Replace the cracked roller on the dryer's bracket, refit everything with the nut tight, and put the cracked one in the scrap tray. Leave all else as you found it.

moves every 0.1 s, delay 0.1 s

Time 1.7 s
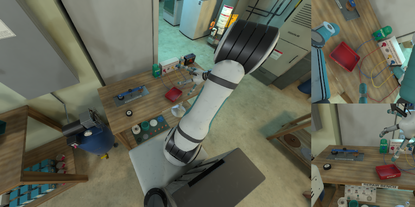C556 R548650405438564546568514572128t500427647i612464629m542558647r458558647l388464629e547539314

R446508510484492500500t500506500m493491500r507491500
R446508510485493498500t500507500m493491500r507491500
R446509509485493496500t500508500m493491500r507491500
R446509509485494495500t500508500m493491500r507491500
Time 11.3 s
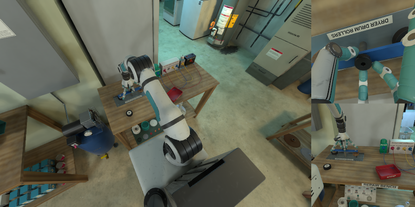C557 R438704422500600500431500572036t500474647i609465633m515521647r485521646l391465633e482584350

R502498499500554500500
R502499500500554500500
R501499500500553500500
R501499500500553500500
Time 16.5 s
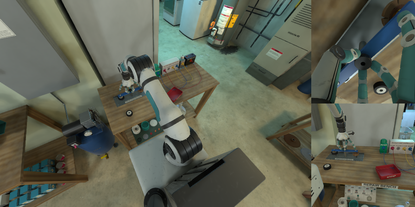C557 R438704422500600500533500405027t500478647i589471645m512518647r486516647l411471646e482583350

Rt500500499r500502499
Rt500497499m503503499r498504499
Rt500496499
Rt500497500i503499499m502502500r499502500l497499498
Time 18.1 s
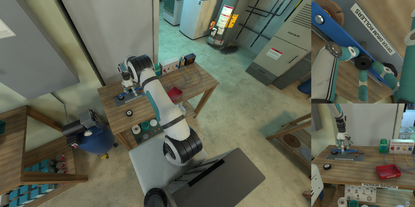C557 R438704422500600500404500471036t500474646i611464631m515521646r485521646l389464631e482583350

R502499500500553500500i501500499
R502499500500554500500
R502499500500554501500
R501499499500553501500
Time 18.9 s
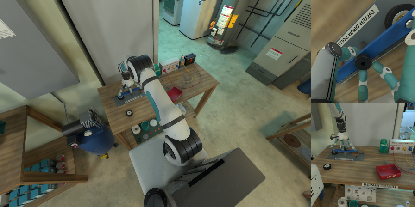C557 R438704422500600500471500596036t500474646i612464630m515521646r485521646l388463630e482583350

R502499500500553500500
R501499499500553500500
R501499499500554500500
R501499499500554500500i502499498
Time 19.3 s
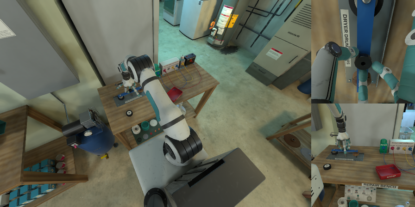C557 R438704422500600500547500588037t500473646i612464630m515521646r485521646l388463630e482584350

R501499500501553500500
R501499500501553500500
R501499499500553501500i501500499
R502499499500554501500
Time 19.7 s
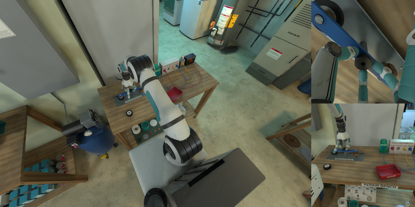C557 R438704422500600500596500529037t500473646i613463629m515521646r485521646l388463630e482584350

R502499500500554500500
R502498500500552500500
R501499499500546500500
R501499499500537500500t500501500m499499500r501499500l499500499
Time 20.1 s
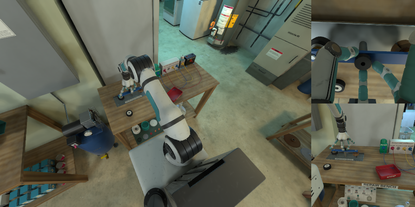C557 R438704422500600500588500453037t500473646i613464629m515521646r485521646l388463630e482583350

R501499499500521500500t500504500m498497500r503496500
hold
Rt500504500m498497500r503496500
R501499500500496500500t500504500m498497500r503496500
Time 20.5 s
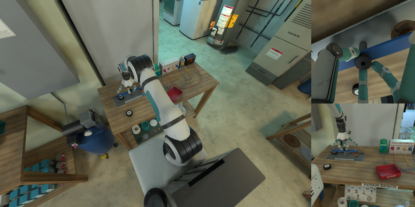C557 R438704422500600500567500426031t500476646i613464629m514519646r486519646l389464631e482583350

R501499500500483500500t500499500m498497500r500500499
R502499499500468500500t500501500m500499500r501499499
R502499499500456500500t500507496i497501503m497495497r505494496l500500499
R501499500500449500500t500515493i494502505m494490494r508489494l503501502
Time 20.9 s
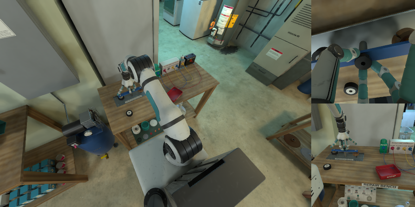C557 R438704422500600500583500444029t500476647i613464629m513518647r487518647l389464631e482583350

R501499500500447500500t500518490m492488492r510487492l505502505
R501498500500446501500i494502505r509488493l505502504
R501498500500446501500i494502505m493487493l504501503
R501498500500447500500t500515492i494502505m494487493l504501503
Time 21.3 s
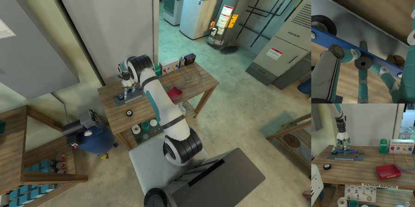C557 R438704422500600500599500516025t500479646i607465634m511518646r488516646l395466636e482583350

R501498499500447500500i494502504l506501504
R501498499500447500500i494502504l504501503
R501498499500446501500i494502504
R501498499500446501500i493502504
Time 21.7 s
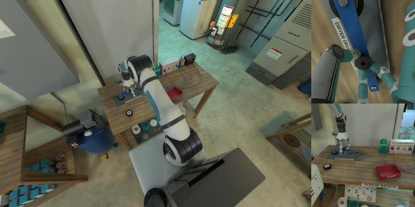C557 R438704422500600500559500581025t500479646i600468639m511517646r488516646l401467640e482583350

R501498499500447500500
R501498499500447500500
R501498499500446500500i496501502m494487493l499500499
R501498499500446500500
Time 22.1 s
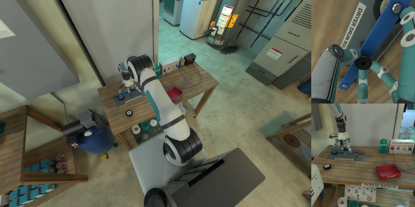C557 R438704422500600500484500599025t500479646i594470643m511517646r488516646l401468641e482583350

R501498499500447500500
R501498499500447500500
R501498499500447500500i498501501m495487493
R501498498500446500500
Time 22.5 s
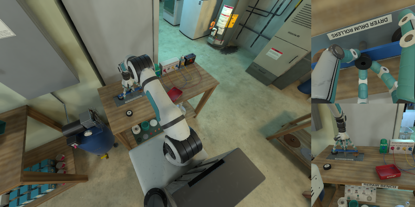C557 R438704422500600500419500558025t500479646i591470645m511517646r488516646l404469643e482583350

R501498498500446500500
R502498499500447500500
R502498499500447500500
R502498499500446500500
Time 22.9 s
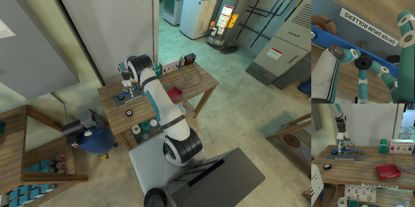C557 R438704422500600500401500484025t500479646i589471645m512517646r488516646l404469643e482583349

R502498499500446500500
R502498499500447500500
R502498499500447500500
R502498499500447500500
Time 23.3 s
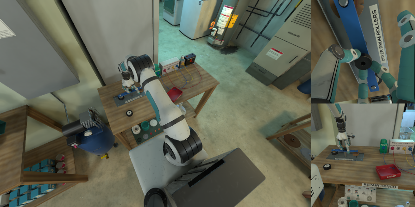C557 R438703422500600500442500419025t500479646i589471645m512517646r488516646l404469643e482583350

R502498499500447500500t500513493m496489494r507490494
R502498499500451500500t500506498m498495498r503496498l498499499
R502498500500458500500t500499500m500501500r500501500l499500500
R502498500500474500500
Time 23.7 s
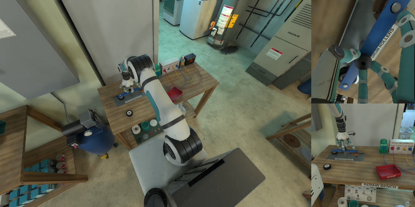C557 R438703422500600500514500401026t500478646i589471645m512517646r488516646l404469643e482583350

R502499500500490500500m501501500r500501500
Rt500500499r500501499
Rt500498500i504499498m502501500r498503500l496499497
Rt500497500m503501500
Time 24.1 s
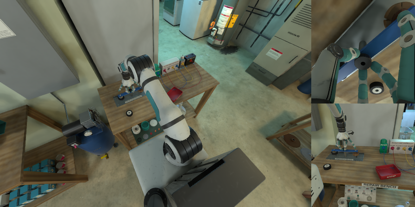C557 R438703422500600500536500407030t500476646i589471645m512519646r487518646l405470644e482583350

Rm502501500
R501499499501512500500t500499500i511496494m501501500r499502500l494498496
R501499499501528500500i513495492m501501500l490496493
R501499499500541500500i512496492l485495488
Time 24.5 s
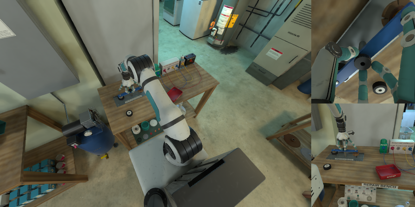C557 R438703422500600500525500403035t500474646i598468641m514520646r485520646l404469643e482583350

R501499500500549500500i507498495l489496491
R501499500500553500500i505499496
R501499499500554501500i504499497l495498496
R501499499500553501500i504499497
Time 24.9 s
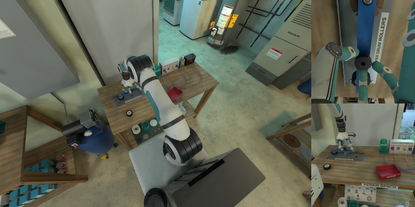C557 R438703422500600500455500411036t500474646i607466635m515521646r485521646l396466637e482583350

R502498500500553500500i504498497
R502499500500553500500i504498496l496499496
R501499499500554500500l496499496
R501499499500554500500
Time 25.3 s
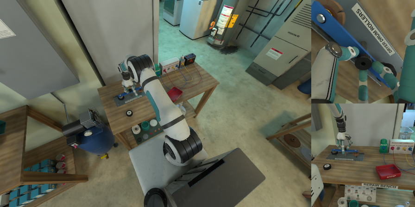C557 R438703422500600500405500469036t500474646i611464631m515521646r485521646l392465633e482583350

R501498499500553500500i503499497
R501499500500553500500
R501499500500554500500
R502499499500554500500
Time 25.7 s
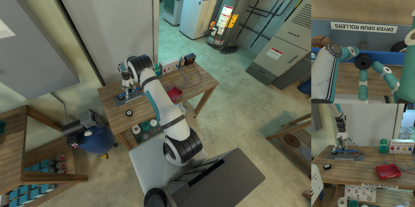C557 R438703422500600500411500545036t500474646i612464630m515521646r485521646l392465634e482583350

R502499499500553501500
R501499500500553501500
R501499500500553500500
R501499499500554500500
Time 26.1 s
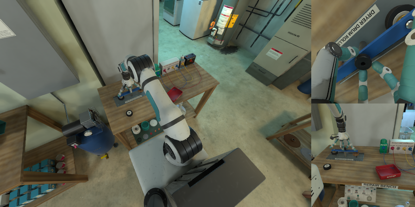C557 R438703422500600500469500595036t500474646i612463630m515521646r485521646l392465634e482583350

R501499499500554500500
R502498500500553500500
R502499500500553500500
R501499500500554500500
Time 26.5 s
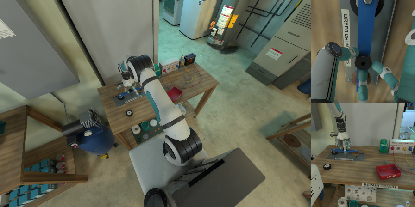C557 R438703422500600500545500589036t500474646i612463630m515521646r485521646l392465634e482583350

R501499499500554500500
R501499499501553500500
R501499499501553500500
R501499499500553501500
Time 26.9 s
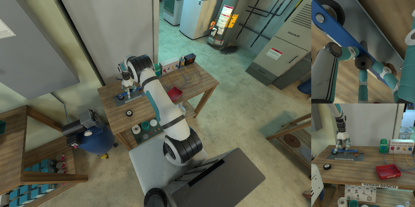C557 R438703422500600500595499531036t500474646i612463630m515521646r485521646l392465634e482583350

R502499500500554501500
R502499500500554500500
R501498499500550500500
R501499499500544500500
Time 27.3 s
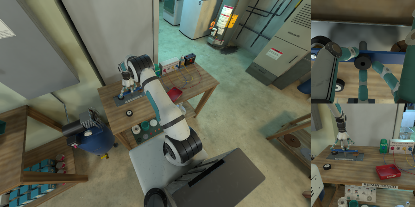C557 R438703422500600500589500454036t500474646i612463630m515521646r485521646l392465634e482583350

R501499500500531500500t500503500i501500499m498498500r502498500l495498495
R502499500500514500500t500505500m498497500r503496500
Rm498497500
Rt500505500m498496500r503496500
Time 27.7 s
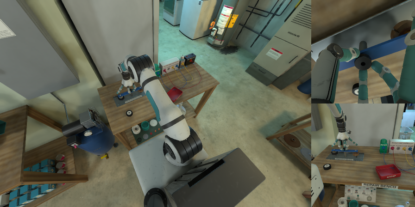C557 R438703422500600500567500425030t500477646i611464631m514519646r486519647l391464633e482583350

R501499499500491500500t500501500m497496500r500499500
R501499499500476500500t500499500
R501499499500462500500t500504498m498498499r503497498
R501499499500453500500t500512495i499500500m496494496r507492496l499500499
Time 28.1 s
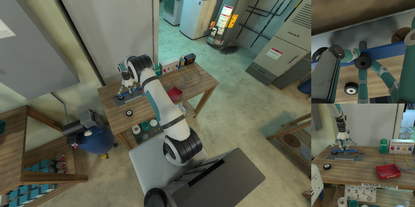C557 R438703422500600500582500443028t500477647i611464631m512517647r486518647l391464632e482583350

R501499499500449500500t500518491i496501503m493489493r510488493l502501502
R501499499500447500500t500518490i494502505m492488492r510487492l505502504
R501499499500446501500i495502504m491488492l505502504
R502498500500446501500t500516491i497501502l505502504
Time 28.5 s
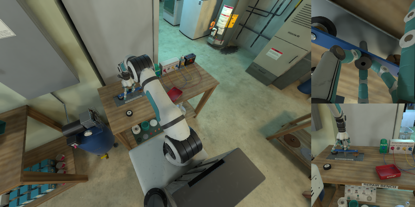C557 R438703422500600500599500514025t500480646i603466637m513516646r488517647l395466636e482583350

R502498500500447500500i498501501l506502504
R501499500500447500500
R501498499500446500500
R501498499500446500500i503499498l504501502
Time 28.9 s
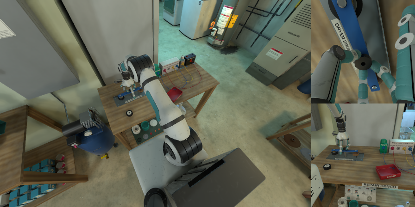C557 R438703422500600500560500580025t500480646i596469642m512516646r488517647l401468640e482583350

R501499499500447500500l505501503
R501498499500447500500
R501498499500447500500l504501502
R501498500500446500500
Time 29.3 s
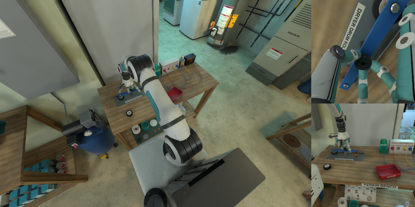C557 R438703422500600500486500599025t500480646i597469642m512516646r488517647l406469643e482583349

R501498500500446500500
R501498499500447500500l502501501
R501498499499447500500
R501498499499446500500
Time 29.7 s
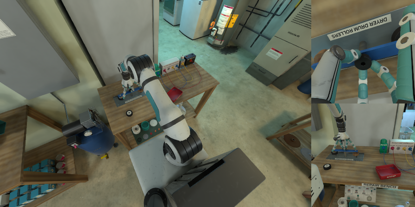C557 R438703422500600500420500560025t500480646i598469642m512516646r487517647l408470644e482583349

R501498499500446500500
R501498499500447501500l502501501
R501498499500447500500
R501498499500446500500
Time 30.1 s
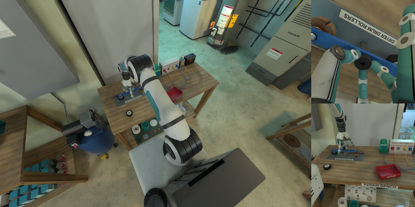C557 R438703422500600500401500486025t500480646i598468642m512516646r487517647l410471645e482583350

R501498499500446500500
R501498499500447500500
R501498499500447500500
R501498499500447500500
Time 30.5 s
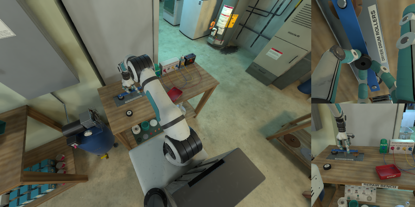C557 R438703422500600500440500420025t500480646i598468642m512516646r487517647l411471645e482583349

R501498499500446501500
R501498499500448501500t500511495i501499499m494492495r507492495
R502498499500454500500t500503499i501500500m498498499r501498499
R502498499500464500500t500499500m500501500r499500500
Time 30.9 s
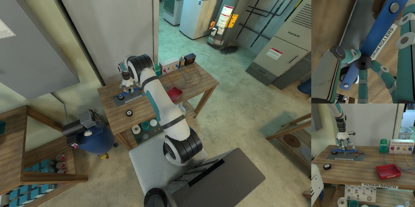C557 R438703422500600500512500401025t500480647i597468642m512516646r488517647l411471645e482583350

R501499499500480500500r499501500
Rt500500499m500501500
Rt500500499i499500501m501501499
Rt500497499i500500501m502503499r498503499l498499499
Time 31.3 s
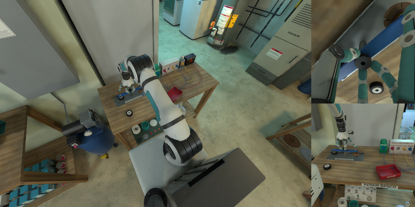C557 R438703422500600500536500407029t500478647i598469641m513518647r486518647l411471645e482583350

Rt500496500m502503500r498503500
Ri501500499
R502499500500505500500i507498495l490497495
R502499500500519500500i509497493r500501500l487496492
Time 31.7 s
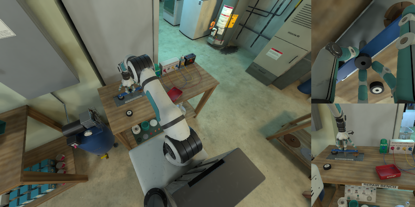C557 R438703422500600500536500407035t500474646i596469642m515520646r484520647l409470644e482583350

R502499500500533500500i514495489l488496492
R501499500500544500500i510496492l493498495
R501499500500551500500i508497493l494498495
R501499499500553500500m501501500l488496490
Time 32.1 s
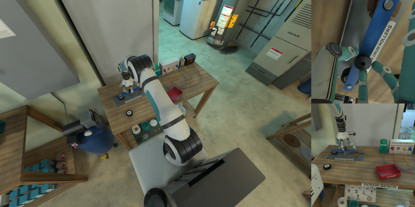C557 R438703422500600500484500401036t500474647i608465633m515521646r484521647l398467638e482583350

R501498499501553500500i504499496
R501498499501554500500i503499497
R501499499500554500500l496499496
R502499500500553500500
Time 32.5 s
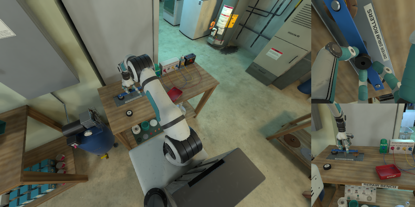C557 R438703422500600500419500442037t500474647i612464630m516522646r484521647l388464630e482583350

R502499500500553500500
R501499500500554501500l497499497
R501499499500554501500
R502499499500553500500
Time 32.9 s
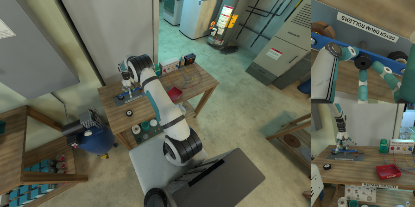C557 R438703422500600500401500516037t500474647i613463629m516522646r484521647l390464632e482583350

R501499499500553500500
R501499500500553500500
R501499500500554500500
R502499499500554500500
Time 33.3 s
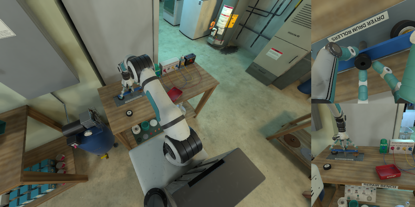C557 R438703422500600500441500581037t500474647i613463629m516522646r484521647l388464630e482583350

R501499499500553501500
R501499500500553501500
R502499500500554500500
R502499499500554500500
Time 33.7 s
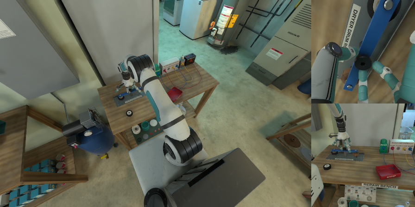C557 R438703422500600500516500599037t500474647i613463629m516522646r484521647l388464630e482583350

R501499499500553500500
R501498499500553500500
R501499500500553500500
R501499500500553500500
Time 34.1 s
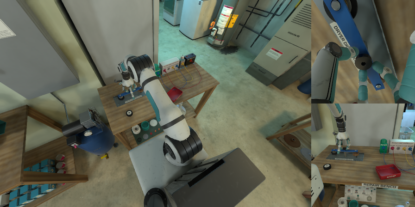C557 R438703422500600500581500558037t500474647i613463629m516522646r484521647l388464630e482583350

R502499500500554500500
R501498500501554500500
R501499499501553500500
R501499499500552500500
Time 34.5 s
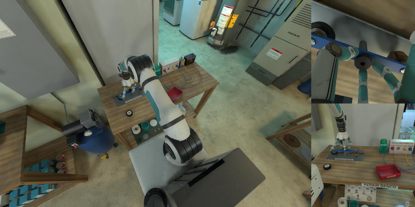C557 R438703422500600500599500484037t500474647i613463629m516522646r484521647l388464630e482583350

R502499499500548501500
R502499500500541500500t500501500m499499500r501499500l499499499
R501499500500525500500t500505500m497496500r503496500
R501499499
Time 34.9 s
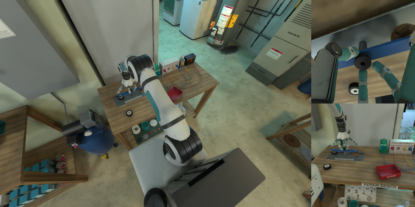C557 R438703422500600500569500427036t500474647i613463629m515521646r485521647l388464630e482583350

Rt500505500m497496500r503496500
R501498499500497500500t500501500m497496500r503496500
R501499499500485500500m500499500r502498500
R501499500500471500500t500507496i499500501m497495497r503496497
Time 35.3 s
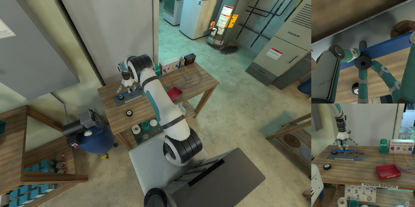C557 R438703422500600500569500428028t500477647i613463629m513518647r487517647l388463630e482583350

R501499500500459500500t500514493i495502505m494491494r507492494l503501503
R501499500500451501500t500519490i494502505m491487491r509488491l507502506
R501498500500448501500t500517491i494502505l508503507
R502497500500447500500i494502505l507503506
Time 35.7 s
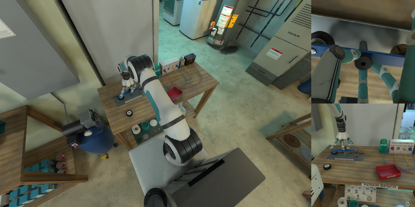C557 R438703422500600500598500482025t500480646i608465634m512518646r488516646l392464633e482583350

R501497499500447500500i494502505l506502505
R501497499500447501500i494502505l506502504
R501497499500448501500i494502504m493486492
R501497500500448500500
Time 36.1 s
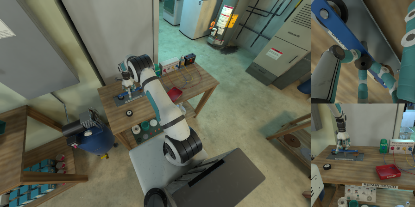C557 R438703422500600500583500556025t500480646i602467639m512518646r488516646l399467639e482583349

R501497500500447500500r509489492l504501503
R501497499500447500500i496501502l506502503
R501496499500447501500i495502503l504501503
R501496499500447501500i495502503l501500500
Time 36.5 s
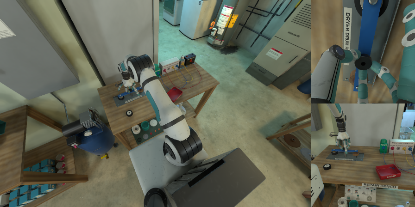C557 R438703422500600500520500598025t500480646i597469641m512518646r488516646l405469643e482583349

R501496499500448500500i496501502r510489492l501500500
R501496499501448500500l497499498
R501496499500447500500
R501496499500447500500i498501501
